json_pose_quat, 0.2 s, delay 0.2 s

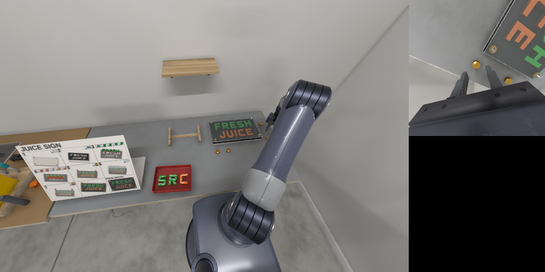R 506 -355 83, 2 -2 -100, 71 71 0, 42. Base. Head -8 52. Camera 16 141 749, 61 -8 -79, -14 -99 0
{"arm": {"position": [0.506, -0.355, 0.083], "rotation": [0.011, 0.382, 0.924, -0.006], "gripper": 0.042}, "base": [0.000, 0.000, 0.000], "head": [-0.139, 0.909]}

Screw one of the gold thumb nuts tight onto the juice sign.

{"arm": {"position": [0.508, -0.362, 0.046], "rotation": [0.001, 0.328, 0.945, -0.003]}, "head": [-0.138, 0.909]}
